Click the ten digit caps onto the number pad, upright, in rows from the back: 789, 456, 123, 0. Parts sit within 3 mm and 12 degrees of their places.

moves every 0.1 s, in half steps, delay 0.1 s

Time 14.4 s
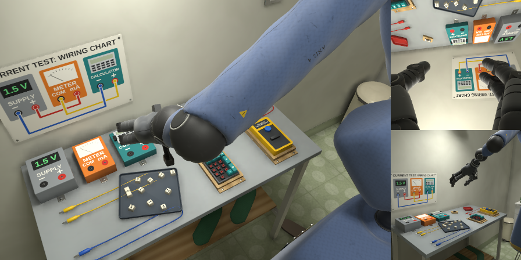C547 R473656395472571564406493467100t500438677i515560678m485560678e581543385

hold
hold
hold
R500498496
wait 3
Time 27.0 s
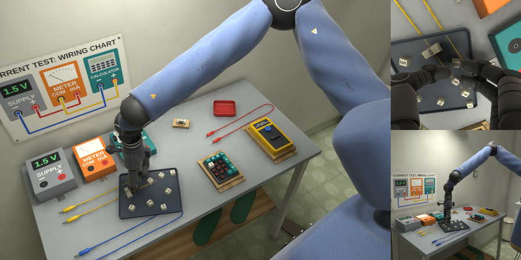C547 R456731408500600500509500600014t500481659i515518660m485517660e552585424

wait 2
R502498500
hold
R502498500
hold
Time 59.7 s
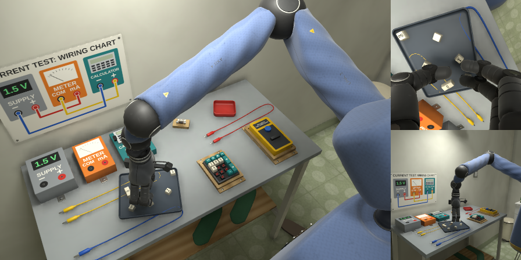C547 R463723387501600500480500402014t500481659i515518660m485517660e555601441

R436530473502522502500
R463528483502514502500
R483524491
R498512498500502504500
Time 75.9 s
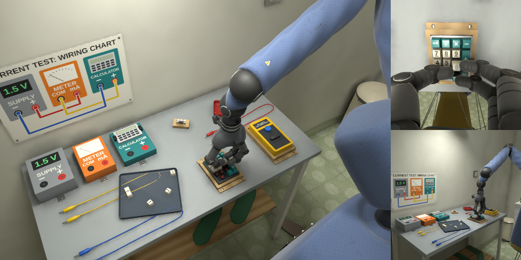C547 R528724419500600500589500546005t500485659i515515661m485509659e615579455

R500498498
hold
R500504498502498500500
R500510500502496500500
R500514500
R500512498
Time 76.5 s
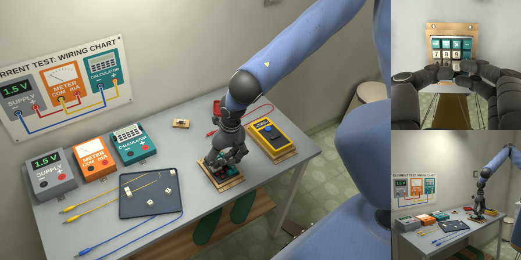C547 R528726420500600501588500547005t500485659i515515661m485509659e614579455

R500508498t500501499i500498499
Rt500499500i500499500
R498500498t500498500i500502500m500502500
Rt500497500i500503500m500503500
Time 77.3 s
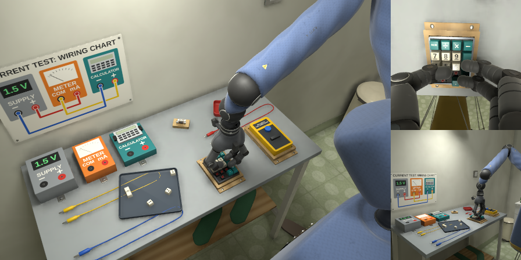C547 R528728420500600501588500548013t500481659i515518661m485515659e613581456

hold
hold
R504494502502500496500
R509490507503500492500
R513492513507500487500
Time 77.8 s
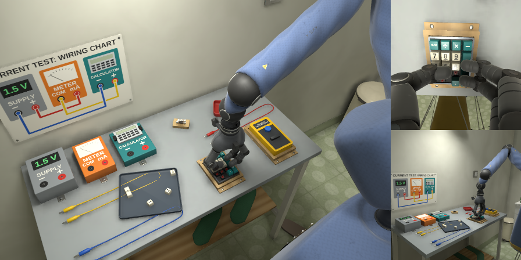C547 R529727420501600501588498548014t500481659i515517661m485517660e612579455

R515496517509500485500
R511504511
R504510504
R502512500
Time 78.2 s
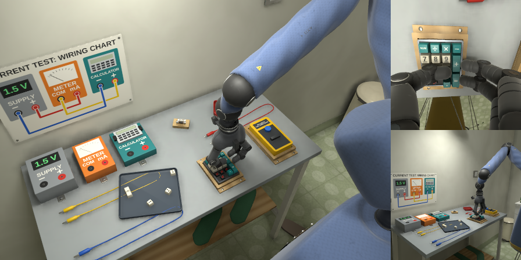C547 R531727423509600505587490548014t500481659i515517661m485517660e608578452

R500514498e486506501
R500512498e488506501
hold
hold
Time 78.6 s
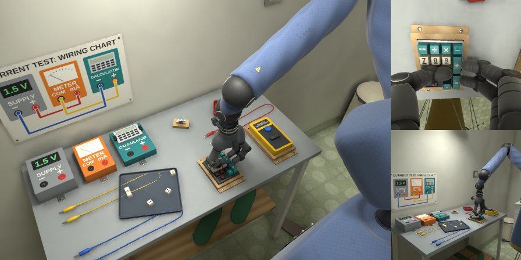C547 R531728423508600505587490548012t500483656i515517661m485517660e607578452

R498498496498500500500t500497504
R489488491498500504500
R468478478496496506500t500497504
R445470464497494508500
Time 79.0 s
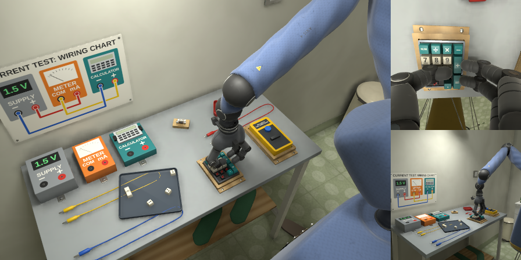C547 R530728423507600504588492548013t500481659i515517661m485517660e609578453

R424472450495492508500t500500499e463496487
R412478444495490508500t500501498e444500480
R405484441496488504500
R405488441498488502500
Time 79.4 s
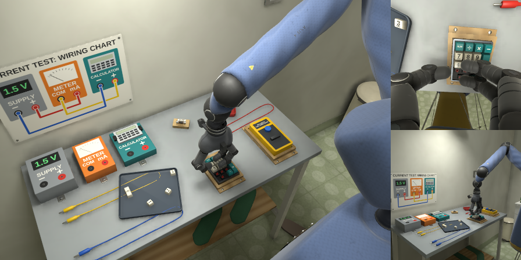C547 R516723414501600501585499553014t500480659i515517661m485517660e601577449

R405494441500488502500
R405498439500488502500e409508461
R407502441500488502500e411510457
R405506441500490502500e411516457
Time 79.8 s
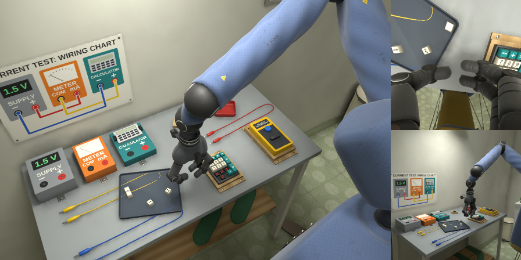C547 R496722402501600500580499560014t500481659i515517661m485517660e582578442

R407514441500490502500e411524457
R409520443500490500500
R424526452500490502500
R443530464500492502500
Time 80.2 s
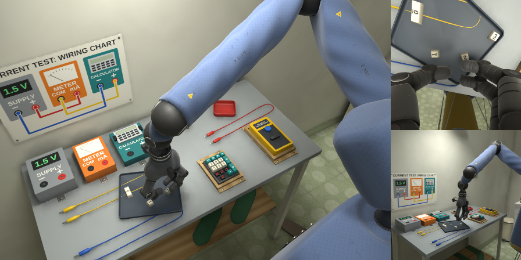C547 R477724390501600500575499566014t500481659i515517661m485517660e563582431

R466528478
R485524489
R498512496
hold
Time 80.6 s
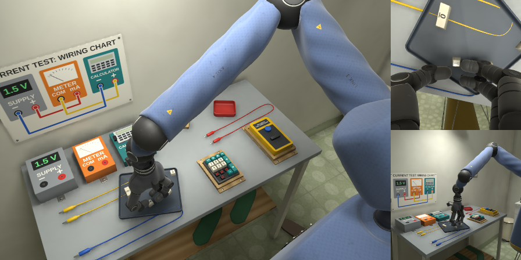C547 R468731385501600500573499569014t500481659i515517661m485517660e554587428

hold
hold
hold
R502500500
hold
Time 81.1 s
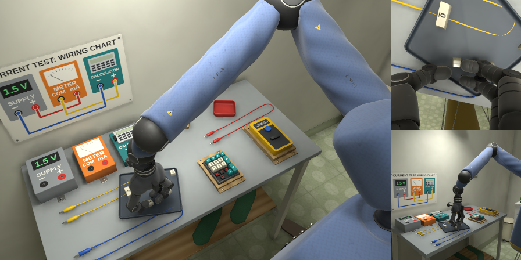C547 R468731385500600500573500569014t500481659i515517661m485517660e554587428

R502498500
hold
hold
hold
R500506500
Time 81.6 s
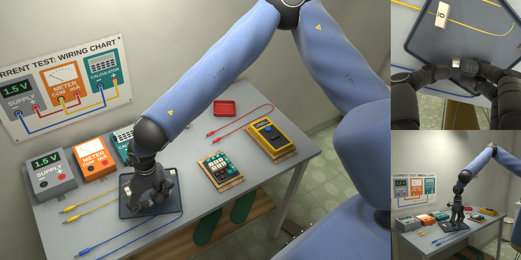C547 R468731385500600500573500569014t500481659i515517661m485517660e554587428

R500514500
R500516500
R502512498
R502506498
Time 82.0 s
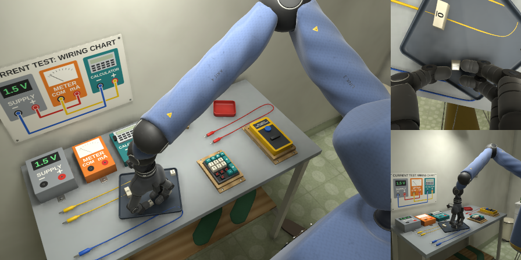C547 R468734385500600500573500569014t500481659i515517661m485517660e553589429

hold
hold
Rt500505500i500494499m500495500
hold
Rm500495500
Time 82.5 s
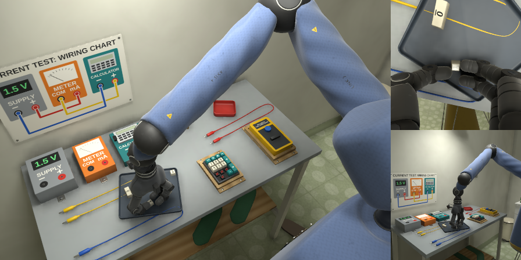C547 R468735385500600500573500569009t500483659i515515660m485515660e552589429

Rt500499500i500499500m500495500
Rm500495500
Rm500495500
Rt500502499i500498499m500500499
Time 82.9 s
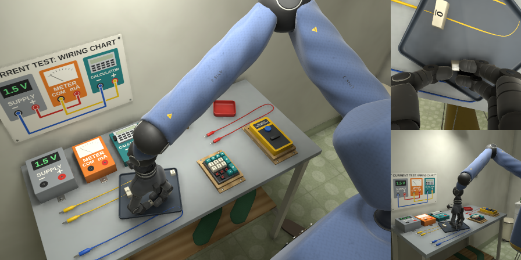C547 R468735385500600500573500569006t500483659i515514661m485509660e553589429

Rt500504498i500497498m500500499
hold
hold
R502486500500502500500t500503499
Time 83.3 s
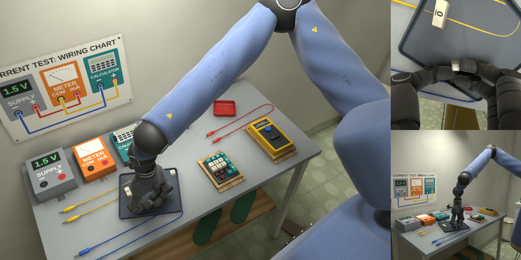C547 R468735385500600500573500569005t500484659i515514661m485509659e552589429

R508474501500508500500i500496498
R525460510500524500500
R544456521500544500500e553482532
R565456533498568500500e572488551
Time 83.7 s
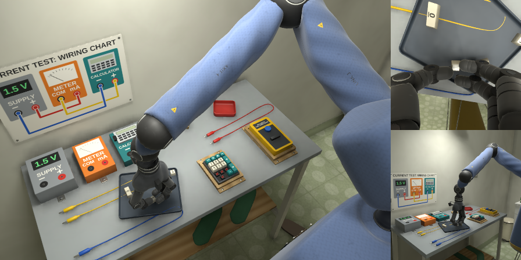C547 R471729387500600500580500560005t500484659i515514661m485509659e556587430

R581464540498588500500
R590474545500598500500
R592484545500598498500
R591492543500598498500e583516562
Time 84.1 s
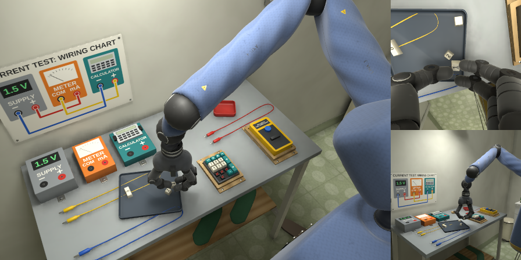C547 R488722395499600500600501501005t500484659i515514661m485509659e573586443

R591494543500598498500e587514558
R591498543500596498500e586518554
R589504543498590498500e586522552
R577508538498574498500e573520539
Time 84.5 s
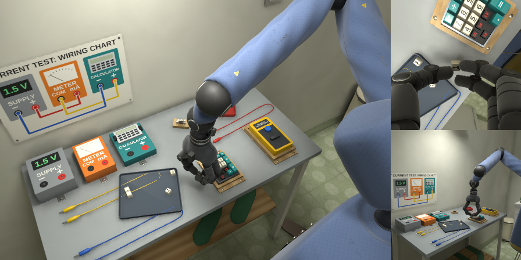C547 R507722405499600500577501436005t500484659i515514661m485509659e592589456

R560510530500558498500
R540510519500536498500
R523508510500520498500
R510504503
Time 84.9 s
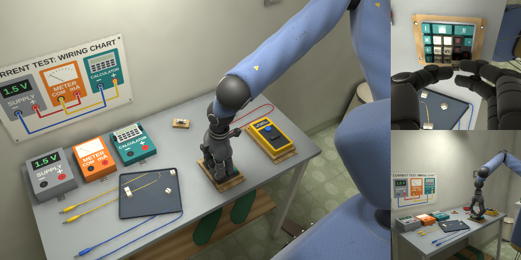C547 R519724411499600500549500413005t500484659i515514661m485509659e605593463

R502502498502502498500
hold
hold
hold
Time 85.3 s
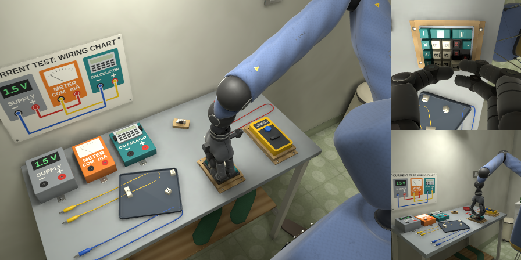C547 R520725412500600500546500411005t500484659i515514661m485509659e606594463

hold
hold
R498498496
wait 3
R500504498500498500500
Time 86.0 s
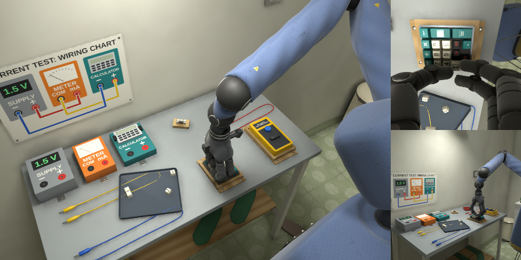C547 R520725411500600500547500412005t500484659i515514661m485509659e605593463

R500512498
R500514496
R498510496t500502499i500497499
R498504498t500501500i500499500
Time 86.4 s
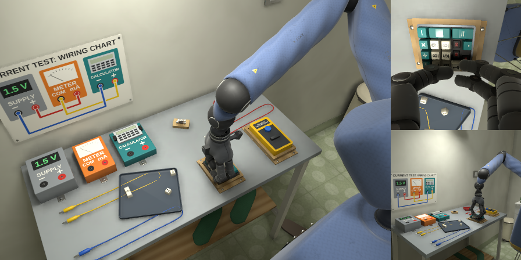C547 R520727411500600500547500412005t500484659i515514661m485509659e605595464

R500500498t500499500i500501500m500501500
Rt500497500i500502500m500503500
Rt500496500i500504500m500504500
Ri500503500m500507501
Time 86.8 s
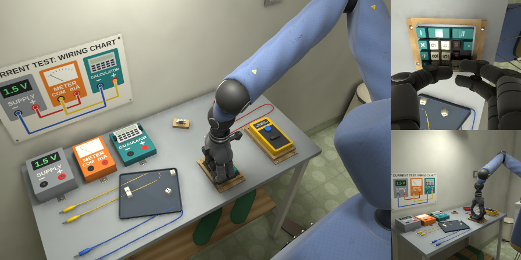C547 R520727411500600500547500412008t500482659i515516661m485510659e604595464

Rt500499500m500506501
Ri500500499
hold
Rm500501500
Rm500501500
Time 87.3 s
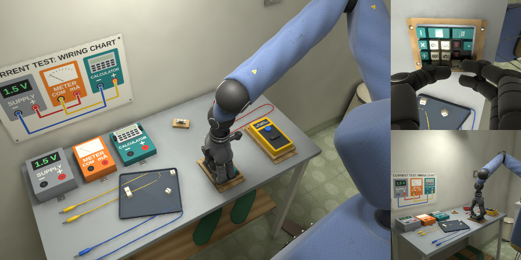C547 R520727411500600500547500412014t500480659i515517660m485517660e604595464

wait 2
R504496494496500498500
R509492489492500497500
R515492485487500493500
R519496483487498493500
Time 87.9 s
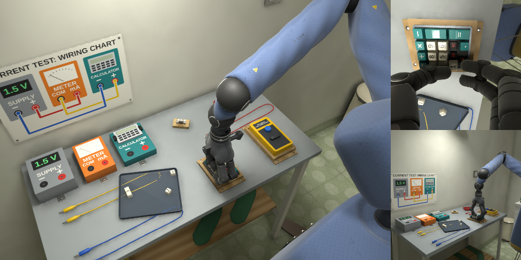C547 R521727410502600496547496412014t500480659i515517660m485517660e606596465

R511504487490500495500
R504510494
R500512496
R500514496
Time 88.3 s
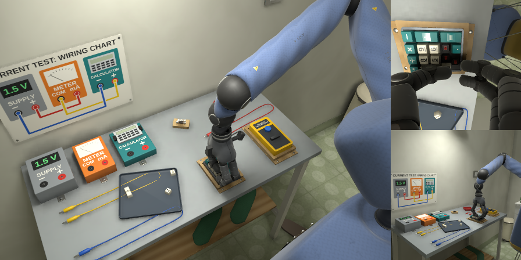C547 R523728408504599490547489412013t500481658i515517660m485517660e608599467

Re494504500
hold
Rt500499503
Rt500499504
